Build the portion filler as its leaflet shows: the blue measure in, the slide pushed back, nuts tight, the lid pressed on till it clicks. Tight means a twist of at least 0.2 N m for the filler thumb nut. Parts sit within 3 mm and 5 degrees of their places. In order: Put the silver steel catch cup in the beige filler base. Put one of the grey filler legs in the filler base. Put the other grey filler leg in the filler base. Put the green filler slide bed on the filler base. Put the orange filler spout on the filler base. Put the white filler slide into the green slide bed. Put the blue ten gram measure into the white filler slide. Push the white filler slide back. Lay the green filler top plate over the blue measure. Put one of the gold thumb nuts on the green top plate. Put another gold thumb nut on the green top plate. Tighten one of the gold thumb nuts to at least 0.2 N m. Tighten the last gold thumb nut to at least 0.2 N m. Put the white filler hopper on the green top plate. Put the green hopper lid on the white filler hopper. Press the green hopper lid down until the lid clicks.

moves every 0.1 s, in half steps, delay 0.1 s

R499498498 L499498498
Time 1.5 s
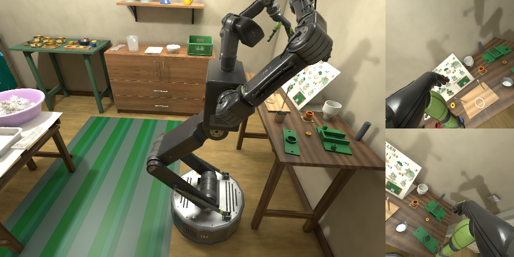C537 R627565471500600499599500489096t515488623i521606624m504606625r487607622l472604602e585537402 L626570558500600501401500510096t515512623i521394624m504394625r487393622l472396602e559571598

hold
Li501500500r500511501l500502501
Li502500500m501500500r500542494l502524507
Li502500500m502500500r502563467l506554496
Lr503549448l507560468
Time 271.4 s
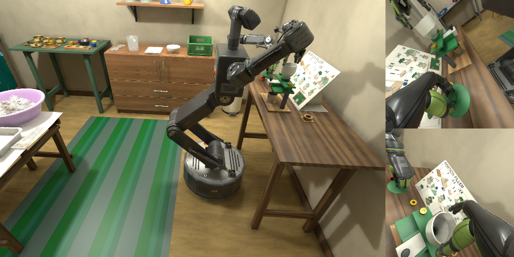C537 R650596552501600499589499545092t515493624i524600626m506600625r490541562l478539556e607547467 L648636621501600501476499597016t515469624i524436625m507440624r490459557l478459552e586600690

R529460442r500500502l500500502 L503408446501484502500t502485495i499509497m499506498r500499499l500499499e539464489
R539460421r500500502 L503416434502480499500t502486496r500498499
R544460411r500500502 L502424425502478499500t502486496
R544460411500502500500l501500501 L503432421500476500500
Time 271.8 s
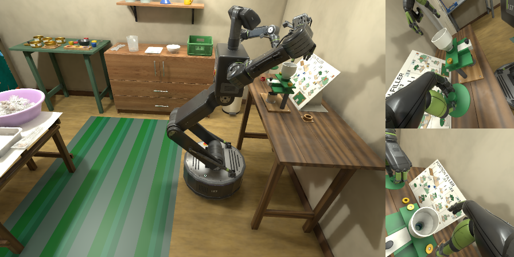C537 R657587537501600500589499545092t515493624i524600626m506600625r490541565l478539558e604552457 L648618608501600502462498592015t515468624i524436625m506441625r490457556l478458551e597592686

R540464419e487520467 L504438417498474501500
R532472439r500499501e489512479 L502444413500472500500
R519480458500500500500e494508487 L501448409500470500500
R508490478 L502452406500470500500
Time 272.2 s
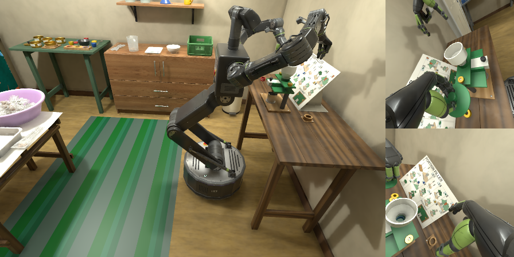C537 R664582523500600500590500544092t515493624i524600626m506600625r490540566l479539559e602556451 L649606589500600502444498583015t515468624i524436625m506441625r490457556l478458551e609579676

L502452406500470500500e548422429
L502452406500470500500e539420421
L502454406499470498500e532422413
L501460409499470498500e527430411
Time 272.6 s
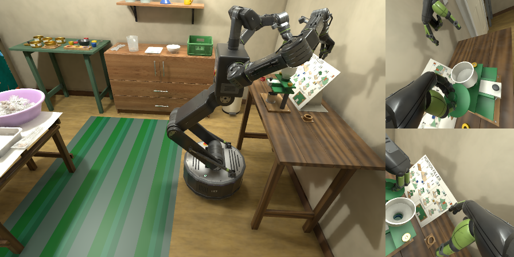C537 R665581522500600500590500545092t515493624i524600626m506600625r490540567l479539559e602556451 L650595570500600503426498568016t511472625i524441624m506443624r490457556l478458551e618561659

L500470407498474501500t506480494i499503499e523440410
L502486430500480500500t501484495i498506498m500508496
L501500460500488500500t501488496i499504499m500506497
L498504488497494499500
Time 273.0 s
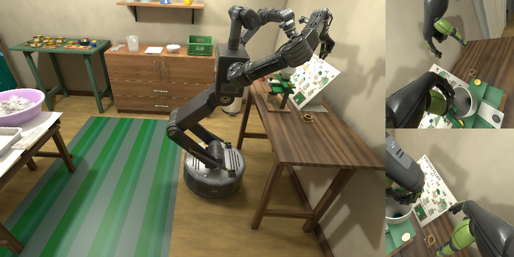C537 R665581521501600500590500544092t515493624i524600626m506600625r490540567l479539559e601556451 L650592554500600504417498556000t516455620i522444623m505447622r490457556l478458551e622552643

R497496505 Lt499508504i501497502m501499503r500503510l501503509
L497498505t499507504i501498502
Lt499505503i501500501m501501502
Lt500499502i500503501m500504501
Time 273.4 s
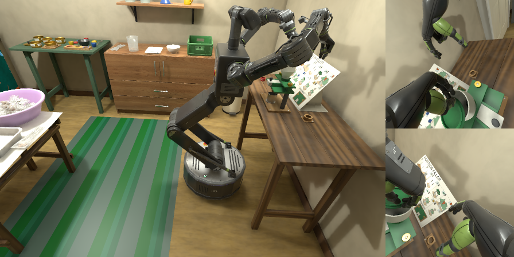C537 R665581522501600500590500544092t515493624i524600626m506600625r490540567l479539559e601556451 L650593554500600502416499555003t515462624i524442625m506446625r490460565l479461559e622552643

Lt500497500i500504500r500500501
Lt500495500i500504500
Li500505500
L497496503t500499499i500499500m500501499
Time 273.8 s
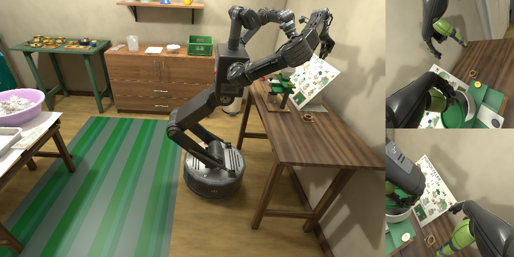C537 R665581522501600500590500544092t515493624i524600626m506600625r490540567l479539559e601556451 L650593554500600502417499555000t515458625i524447626m506448626r490460566l479461560e622552643

L497492505496502499500t500506500i500494500m500495500
L498486511493502498500t500514500i500485500m500485500
L495480523488504496500t500518500i500484500m500481500
L495476535484506495500i500488500
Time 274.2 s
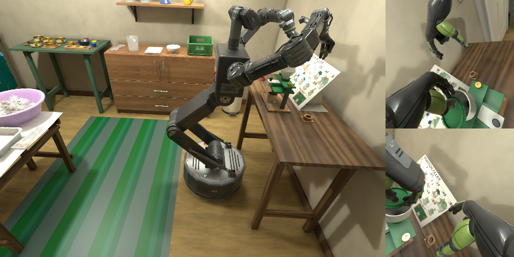C537 R665581522501600500590500544092t515493624i524600626m506600625r490540567l479539559e601556451 L650589557502600495418504557026t515473625i524432625m506432626r490460566l479461560e621554648

L495478548479506494500
L494480559477506495500
L494486565477508495500
L494494570479508494500e453560581
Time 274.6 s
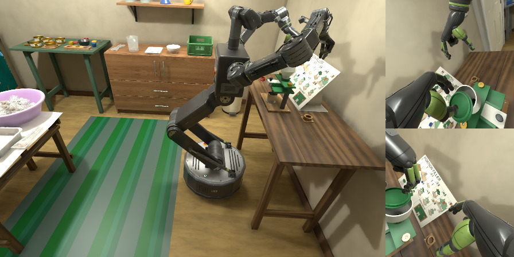C537 R665581522501600500590500544092t515493624i524600626m506600625r490540567l479539559e601556451 L650586567505598481421515559034t515478624i524429625m506429625r490460566l479461560e615564664

L493500572479508494500
L492504570479508494500
L494510563482506496500
L494512553484506497500
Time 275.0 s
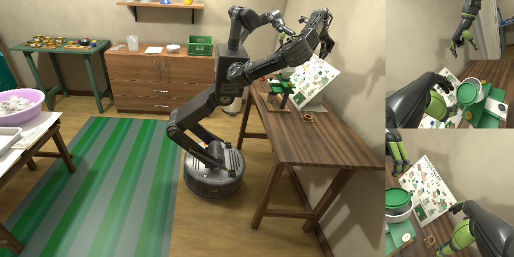C537 R665581522501600500590500544092t515493624i524600626m506600625r490540567l479539559e601556451 L649587582507594465425528560034t515478624i524429625m506429625r490460566l479461560e604579680

L495510535489504498500
L496506520493502498500
L498502507
hold
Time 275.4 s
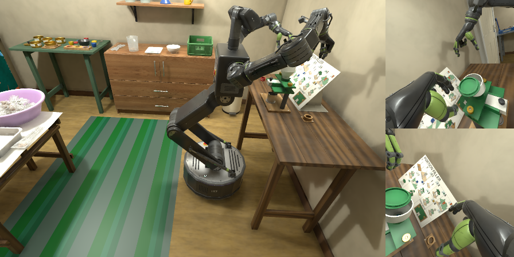C537 R665581522501600500590500544092t515493624i524600626m506600625r490540567l479539559e601556451 L649589587507591459427533560034t515478624i524429625m506429625r490460566l479461560e598586684

L499498498500500500500
hold
L502498499497500499500
L511496496495498497500
L524492490490498495500
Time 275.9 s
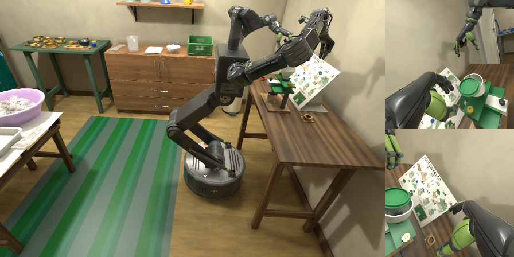C537 R665581522501600500590500544092t515493624i524600626m506600625r490540567l479539559e601556451 L649589587508590458427534559034t515478624i524429625m506429625r490460566l479461560e598586684

L540486487482496489500
L554484486473494484500
L564482485468492481500e506510500
L570480487465492478500
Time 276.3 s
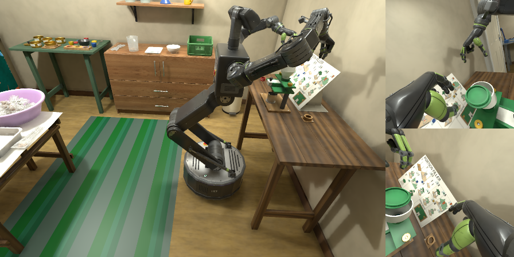C537 R665581522501600500590500544092t515493624i524600626m506600625r490540567l479539559e601556451 L660586584517582445429549551034t515478624i524429625m506429625r490460566l479461560e600588684

L566482490464494474500
L561486494463498472500
L550490498465500472500
L539494502470500472500
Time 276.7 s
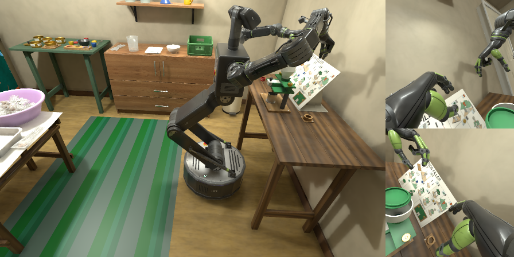C537 R665581522501600500590500544092t515493624i524600626m506600625r490540567l479539559e601556451 L674582581531560426439572532034t515478624i524429625m506429625r490460566l479461560e603593683

L524500502474504473500
L514504504477506474500e516560497
Re501506502 L506508506477508476500e511566496
L500514506477510476500e506544498
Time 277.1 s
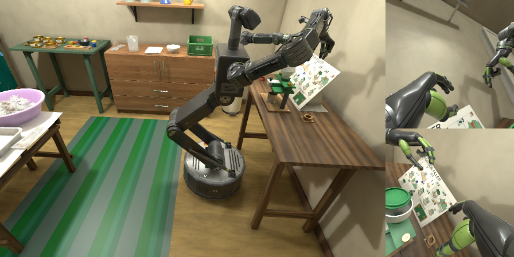C537 R665581522501600500590500544092t515493624i524600626m506600625r490540567l479539559e601557451 L679582580537537415455587519034t515478624i524429625m506429625r490460566l479461560e605603683

L491514505479512475500e500524500
L487518504485510480500e498520501
L484514503489510485500
L485510501492508490500
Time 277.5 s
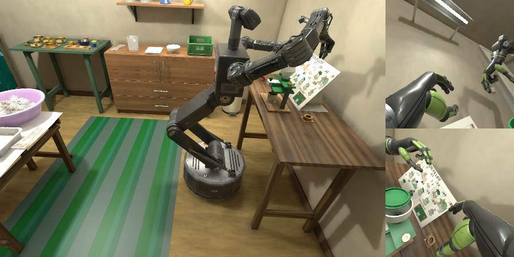C537 R665581522501600500590500544092t515493624i524600626m506600625r490540567l479539559e602556451 L677585582534518408472596508034t515478624i524429625m506429625r490460566l479461560e605608683

L491506499496504495500
hold
hold
hold
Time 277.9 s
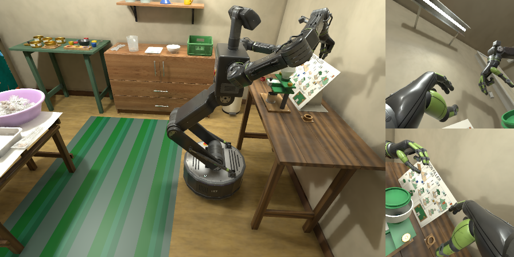C537 R665581522501600500590500544092t515493624i524600626m506600625r490540567l479539559e602556451 L676586582532515407474596507034t515478624i524429625m506429625r490460566l479461560e605609683

hold
hold
L495496497
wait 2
L492502503499502498500
L487506504499504496500
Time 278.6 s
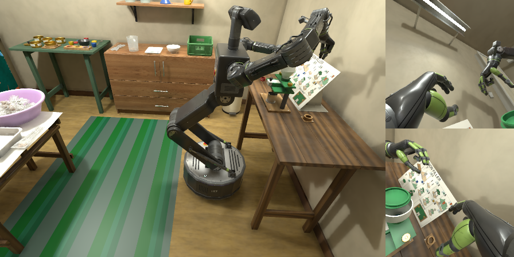C537 R665581522501600500590500544092t515493624i524600626m506600625r490540567l479539559e602556451 L676586582532515407474596507034t515478624i524429625m506429625r490460566l479461560e605609683

L481512506496508495500
L473520509496510493500
L466526511495512491500
L458530512494516489500
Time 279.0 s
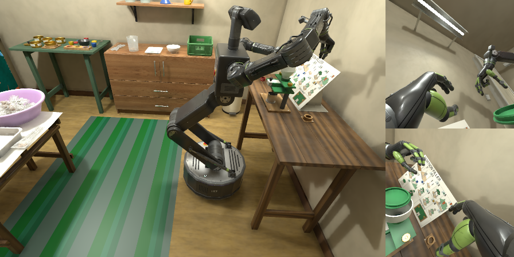C537 R665581522501600500590500544092t515493624i524600626m506600625r490540567l479539559e602556451 L671590584527511404479598505034t515478624i524429625m506429625r490460566l479461560e602610684

L455534511494516489500
L456534508494518487500
L457534504492518488500
L458532501492518488500
